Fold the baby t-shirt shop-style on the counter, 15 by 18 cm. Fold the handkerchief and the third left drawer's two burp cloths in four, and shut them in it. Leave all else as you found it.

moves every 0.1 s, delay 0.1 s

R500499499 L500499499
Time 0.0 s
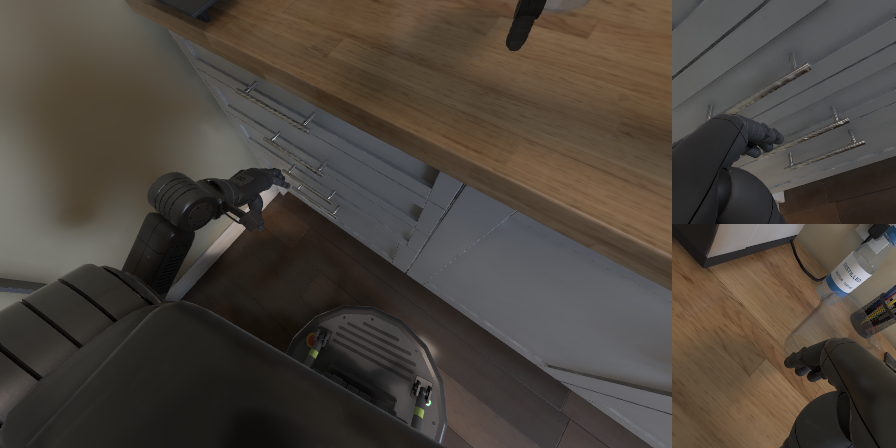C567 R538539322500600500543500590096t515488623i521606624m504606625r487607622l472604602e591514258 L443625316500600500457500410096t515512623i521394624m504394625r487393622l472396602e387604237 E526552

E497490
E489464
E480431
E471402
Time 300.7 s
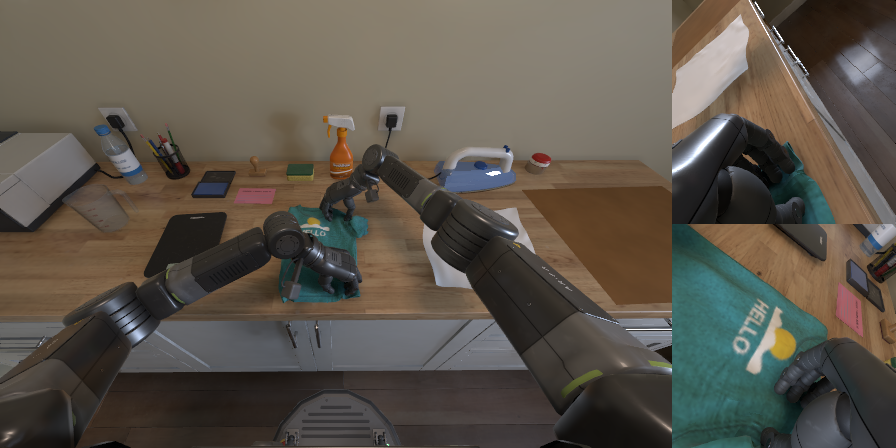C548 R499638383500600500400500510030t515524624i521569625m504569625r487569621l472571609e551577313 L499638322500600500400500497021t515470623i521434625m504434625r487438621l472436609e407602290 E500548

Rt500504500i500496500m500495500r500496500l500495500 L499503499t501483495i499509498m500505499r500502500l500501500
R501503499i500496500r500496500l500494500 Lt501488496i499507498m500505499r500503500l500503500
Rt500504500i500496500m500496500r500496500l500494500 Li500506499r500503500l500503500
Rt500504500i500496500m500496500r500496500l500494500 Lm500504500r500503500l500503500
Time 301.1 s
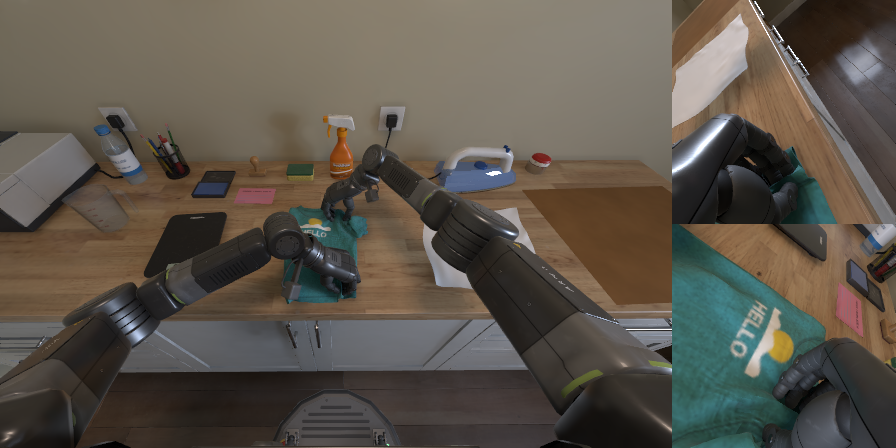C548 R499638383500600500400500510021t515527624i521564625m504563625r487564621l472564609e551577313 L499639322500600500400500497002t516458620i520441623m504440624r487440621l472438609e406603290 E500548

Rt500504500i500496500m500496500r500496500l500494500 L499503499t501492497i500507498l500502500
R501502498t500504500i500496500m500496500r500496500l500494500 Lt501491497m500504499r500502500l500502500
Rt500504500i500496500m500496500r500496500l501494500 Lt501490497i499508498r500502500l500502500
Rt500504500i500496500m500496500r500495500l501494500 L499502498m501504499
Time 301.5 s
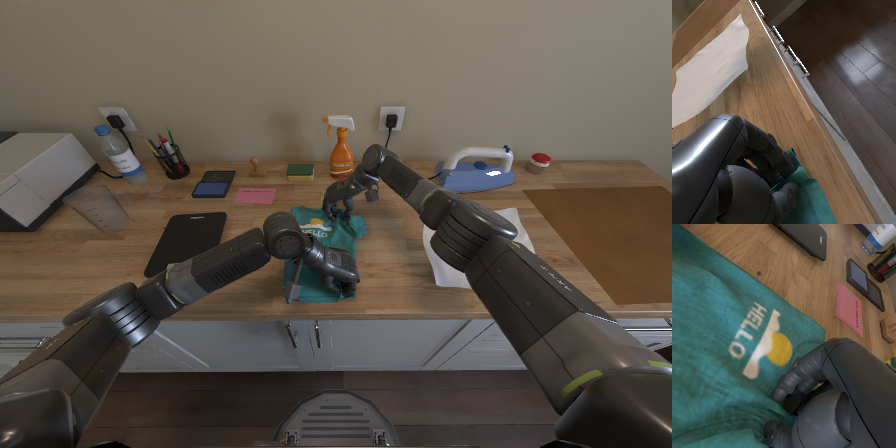C548 R499638383501600500400501510013t515531624i521560625m504558625r487559621l472556610e551577313 L499639323500600500400500497001t516458621i521442624m504441624r487443621l472441609e407603290 E500548

Rt500505500i500495500m500496500r500495500l500494500 Lt501489496r500502500l500502500
Rt500505500i500495500m500495500r501495500 L499503499i500509497m501505499
R501503499t500505500i500495500m500495500r501495500l500497499 Lr500502500l500502500
Rt500506500i500495500m500495500r500495500 Lt501488496
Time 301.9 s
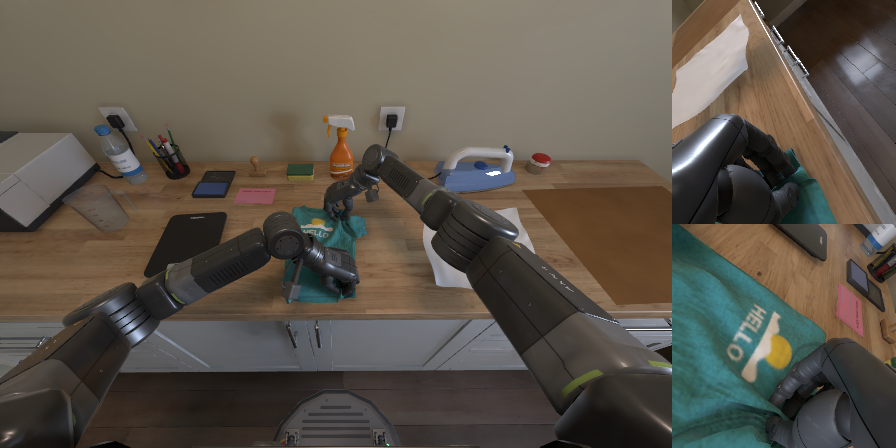C548 R499638383501600500400501510003t515535624i521554625m504553625r488553621l472550610e551577313 L499639322500600500400500497001t516458621i521442624m505442624r487445621l472443609e407603290 E500548

Rt500506500i500495499m500495500r500495500 Lt501488495
Rt500502500i500494499m500495500r500496500 Li499510497m500505498
R501503499t501512496i499493497m500496498 L500502498t501487495r500501500
R501503499t502521493i499489496m501494497
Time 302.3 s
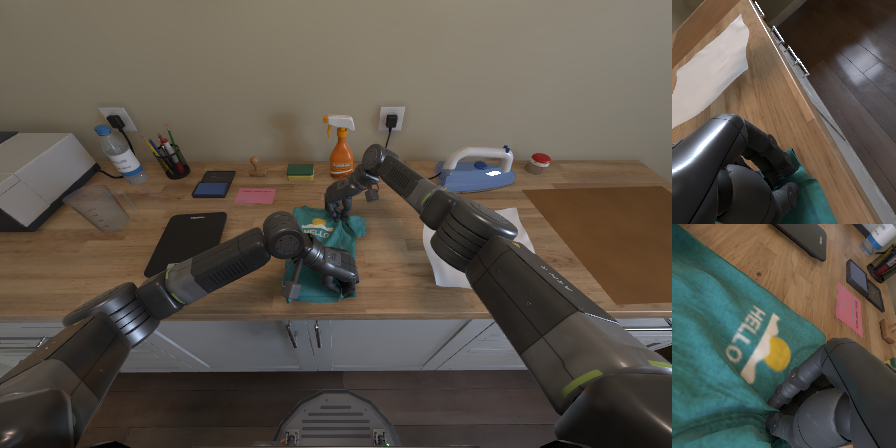C548 R499638383500600500400500510000t515535626i521552626m504550627r488547622l472549609e551577314 L499639323500600500400500497001t516458622i521442625m505442625r487446621l472444609e407603291 E500548

Rt503527489i498486494m501493495 L500503499r500501500l501501500
R501502498m501492496 Li500511496m500506498r500501500
hold
L499502499
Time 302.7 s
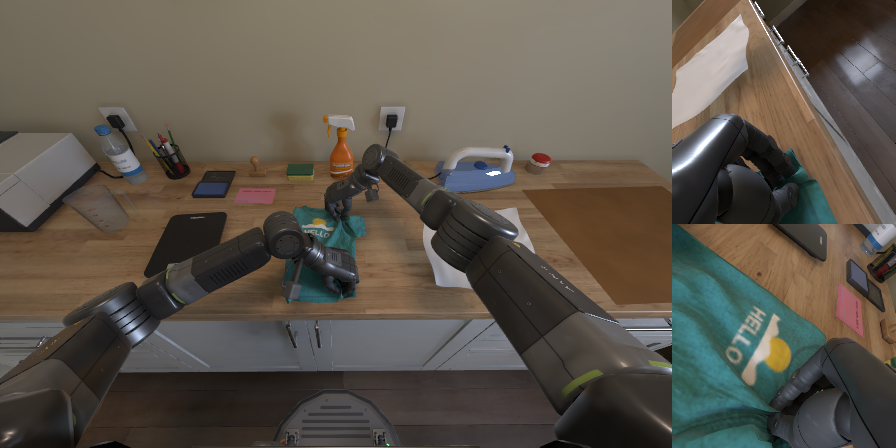C548 R499638383501600500400501510000t514536625i518551626m503551626r488547622l472549609e552577314 L499638323500600500400500497000t516458622i521442625m504443625r487447621l473445609e407602290 E500548

R501502499 Lt501486494l500501500
Lr500501500
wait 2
R501503499
hold
L499503498
R501502499
hold
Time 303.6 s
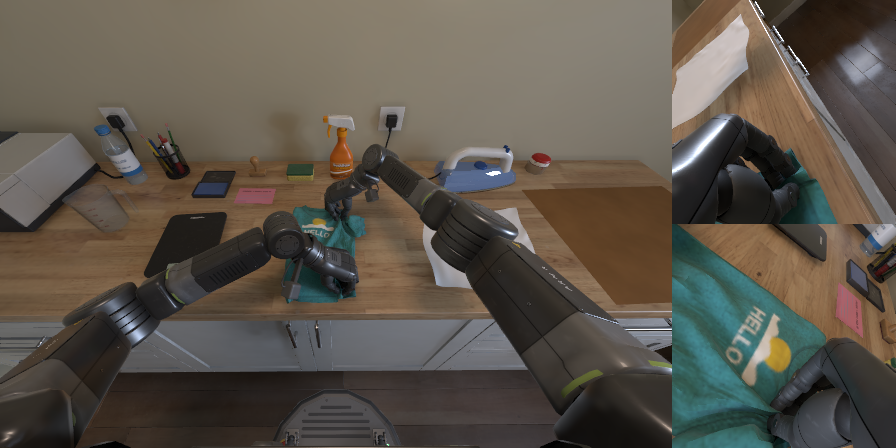C548 R499638383501600500400501510000t514536625i518551626m503551626r488547622l472549609e551577313 L499638322500600500400500497000t516458622i521442625m504443625r487448621l473446609e407602290 E500548

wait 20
R500498499 L499498498
R500493500500499500500 L498493497
R498485501500499501500 L497485497
R496477501 L496478497
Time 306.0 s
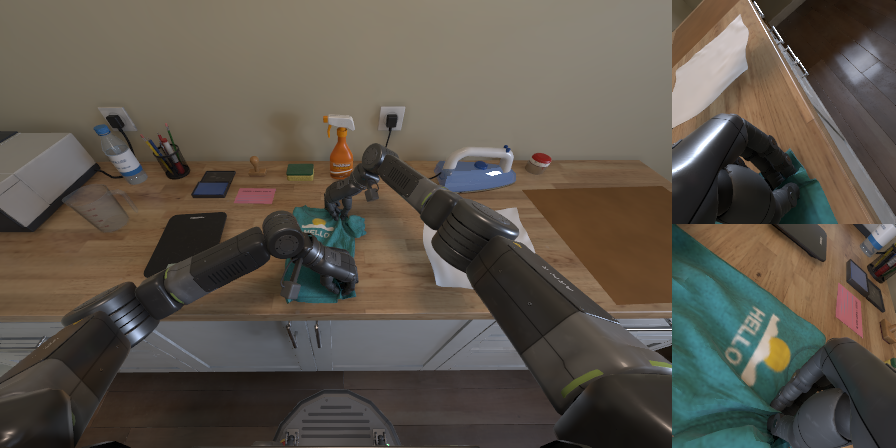C548 R499637383501600500400501509000t513536625i518551626m503551626r488547622l472549609e551576313 L498637322500600500400499497000t516458622i521442625m504443625r487448621l473446609e406602290 E500548

R494472500 L494473497
R492471499501500500500 L492471498
R490472499502501500500 L489472499
R487473499503502500500 L487473500
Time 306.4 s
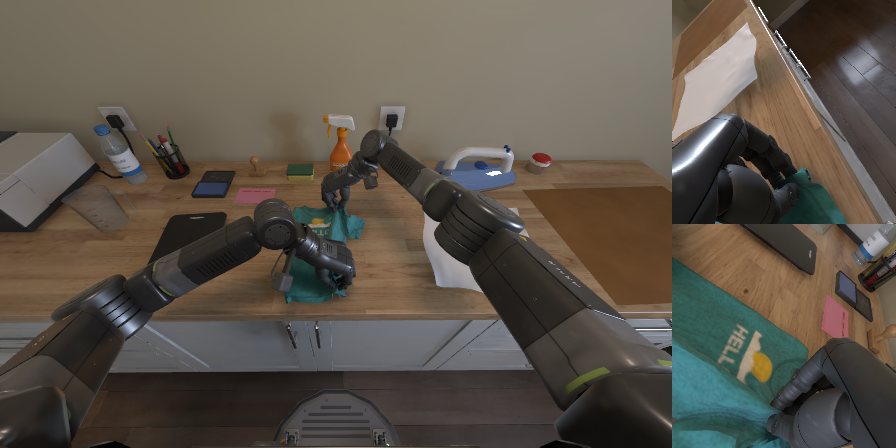C548 R496627383500600501400500509000t513536625i518551626m503551626r488547622l472549609e553572314 L495627321500600500400500497000t516458622i521442625m504444625r487448621l473446609e403597292 E500548

R484474498503502500500 L484474499
R482475498503502501500 L483475499500500501500
R481477498503502503500 L481477499500500503500
R480479498503501504500 L480479500500500504500
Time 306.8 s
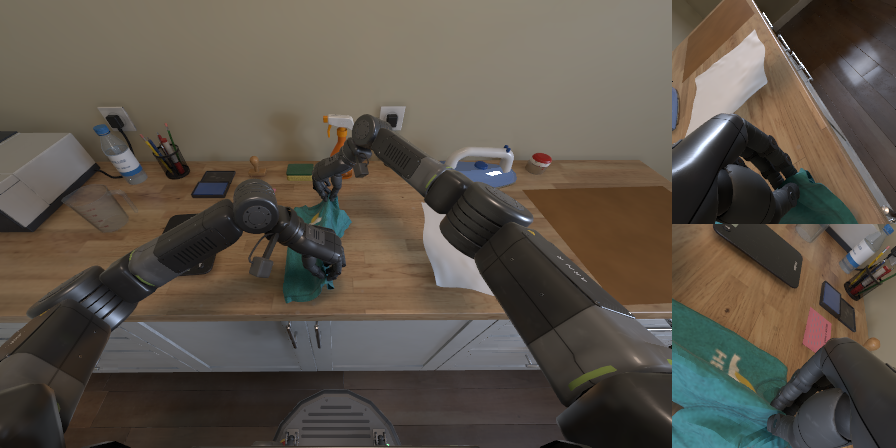C548 R489617383499600505401499512000t513536625i518551626m503551626r488547622l472549609e553570315 L489617321499600500400499497000t516458622i521442625m504444625r487448621l473446609e398592293 E500548

R480482499504501505500 L481482500499500505500
R482485499504501505500e497495502 L482485500499500505500
R486489499503501504500 L486488500500500504500
R490491499502501503500 L489491499500500503500
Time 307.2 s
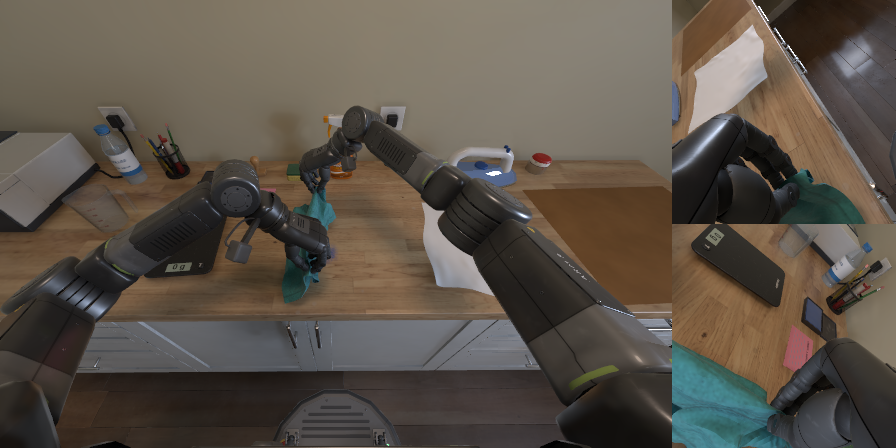C548 R481610384493599510401492513000t513536625i518551626m503551626r488547622l472549609e553568315 L481610322493600500400493497000t516458622i521442625m504444625r487448621l473446609e395587293 E500548

R494495498
L499498499
R501499499500500501500 L501499499
R502499499
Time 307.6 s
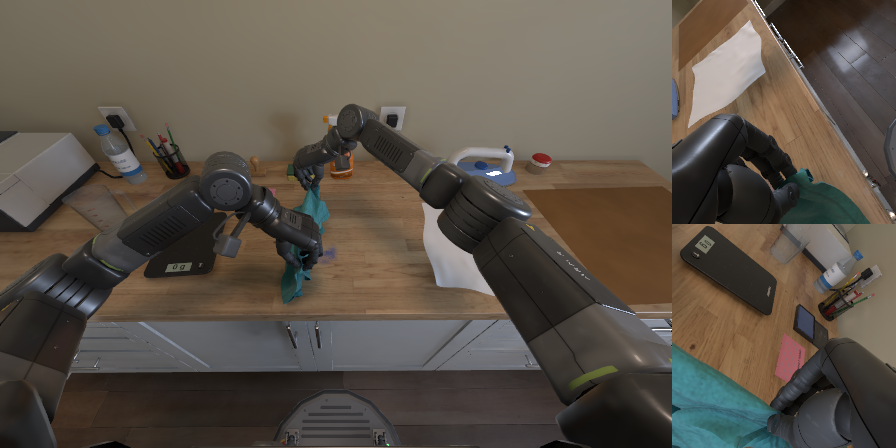C548 R479609384491599511401490513000t513536625i518551626m503551626r488547622l472549609e552568315 L478609322491600499400491497000t516458622i521442625m504444625r487448621l473446609e394586293 E500548

hold
hold
hold
L500500499
hold
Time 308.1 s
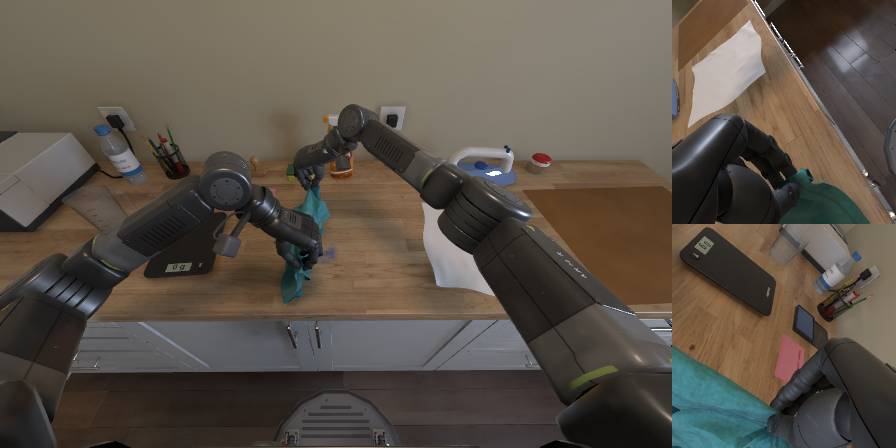C548 R479609384491599511401489513000t513536625i518551626m503551626r488547622l472549609e552568315 L478609322491600499400491497000t516458622i521442625m504444625r487448621l473446609e394586293 E500548

hold
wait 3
R502497498500500502500 L503498499500500503500
R504496498501500505500 L504496499501500506500
R507495499502500509500 L507494499501500510500
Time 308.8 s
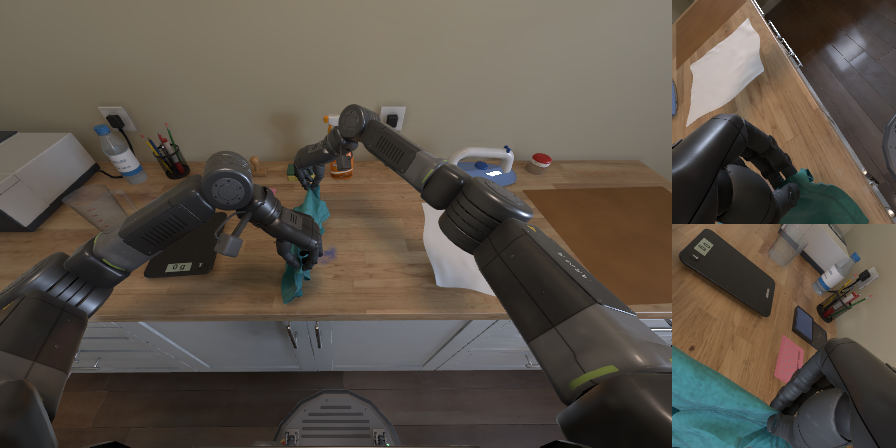C548 R479608383488599511402487513000t513536625i518551626m503551626r488547622l472549609e554569315 L479609322487599500401487497000t516458622i521442625m504444625r487448621l473446609e396585295 E500548

R509495499502499513500 L510494499501500512500
R511495498502499515500 L513495498500500515500
R512497498502499516500 L513497499500500516500
R513499498503499517500 L514498499500500517500
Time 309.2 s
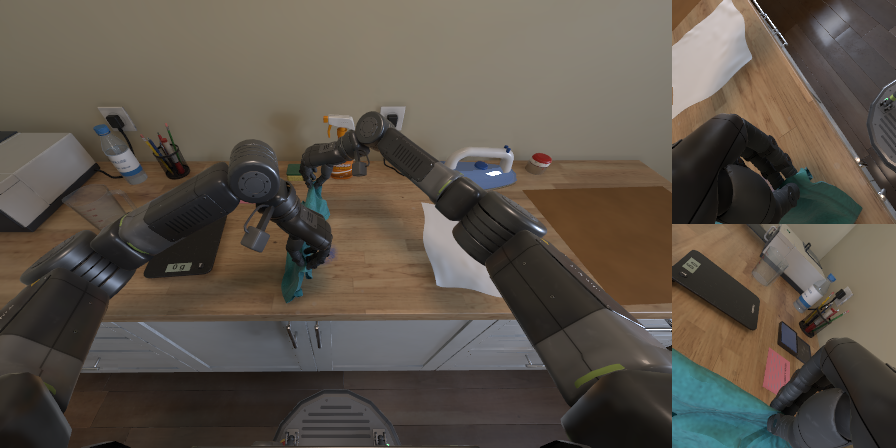C548 R482607383469594514406468512000t513537625i518551626m503551626r488547622l472549609e562576313 L482607322468595500405468497000t516458622i521442625m504444625r487448621l473446609e405581303 E500548

R514501499503499517500t504526490 L514501499500500517500
R514503499504500516500 L514502499500500516500t501485494e531482519
R513504499503500514500 L513504499501500514500e526478516
R511504499503500511500 L511504499501500511500e519480512
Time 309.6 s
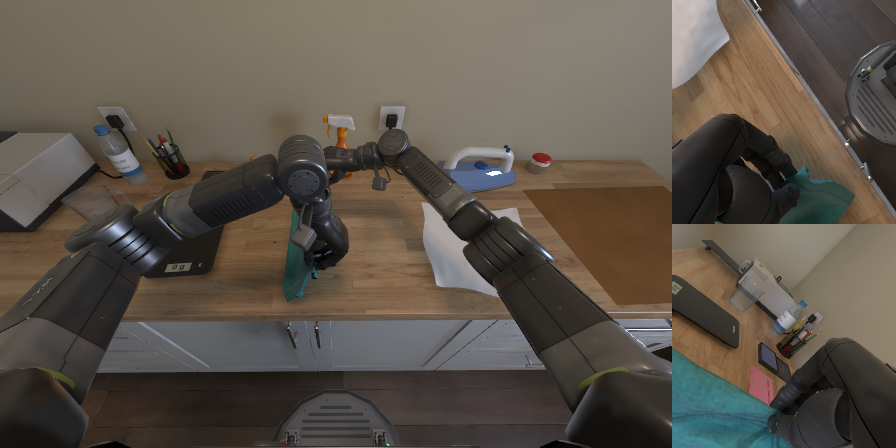C548 R486608384449584518415447509000t513537625i518552626m503551627r488547622l472549609e567586308 L486608322448586500414448497000t516458622i521442625m504444625r487448621l473446609e417573311 E500548

R507502499502499508500 L508503499500501508500i499511496m500505498e515486508
R504501499 Le508492504
L501500499500500501500r500501500
Ll500501500
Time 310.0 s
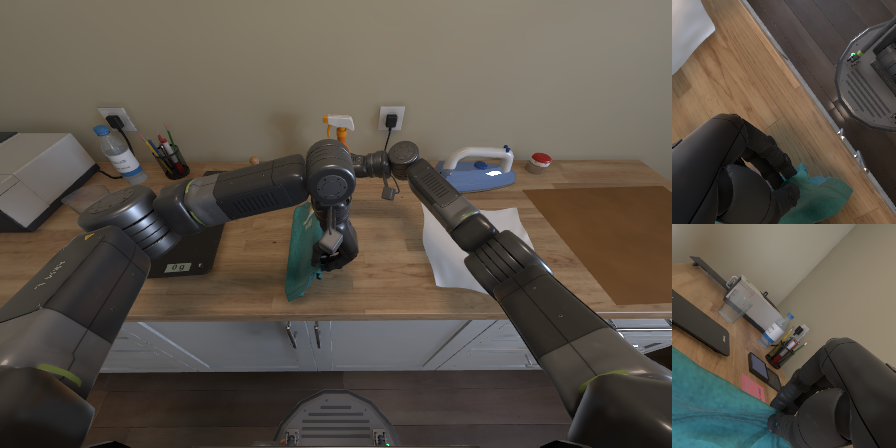C548 R488609384443580519419441507000t513537625i518552626m503551627r488547622l472549609e567589306 L488609322442582500419442497000t516458623i520443625m504445625r487448621l473446609e421570313 E500548

hold
hold
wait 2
R498499498 L499499499
hold
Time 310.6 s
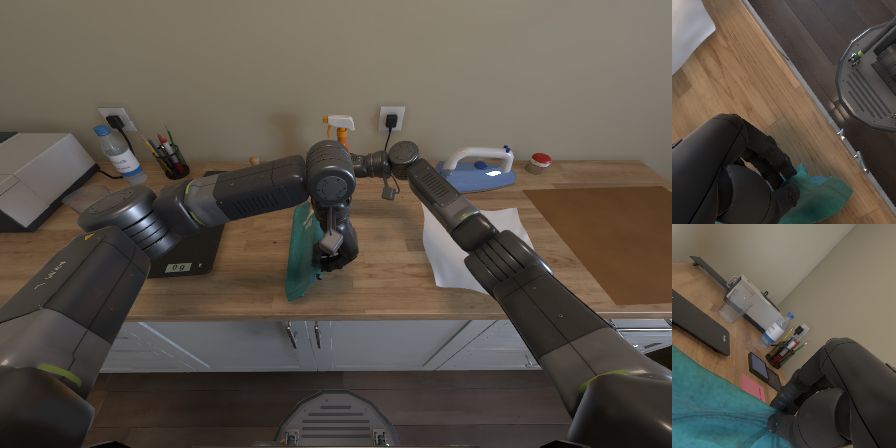C548 R488609384444580519419442508000t513537625i518552626m503551627r488547622l472549609e568589306 L488609322442582500418442497000t516458623i520443625m504445625r487449621l473447609e421570313 E500548

hold
hold
hold
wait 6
R502501499 L502501499
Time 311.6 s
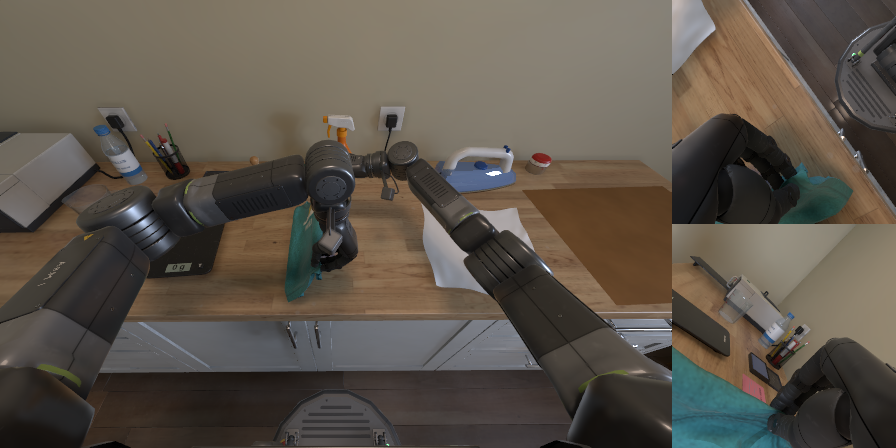C548 R488609384444580519419442508000t513537625i518552626m503551627r488547622l472549609e568589306 L488609322442582500418442497000t516458623i520443625m504445625r487449621l473447609e421570313 E500548

R505503499 L505503499
R509506499 L508506499
R511508499501500501500 L511508499
R513511499 L513511499
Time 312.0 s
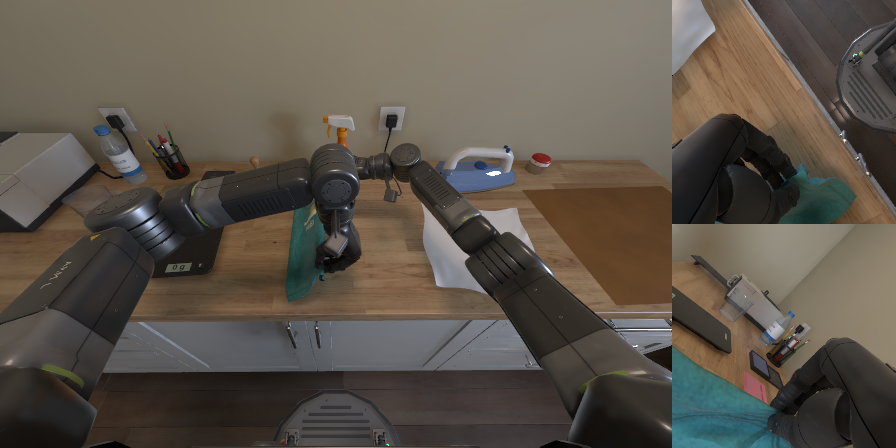C548 R491611384443580519419441507000t513537625i518552626m503551627r488547622l472549609e569590305 L491612322442582500418442497000t516458623i520443625m504445625r487449621l473447609e424571313 E500548

R515512499 L514512500
R515511500 L515512500
R515512499501501500500 L515511499
R515512499 L515511499
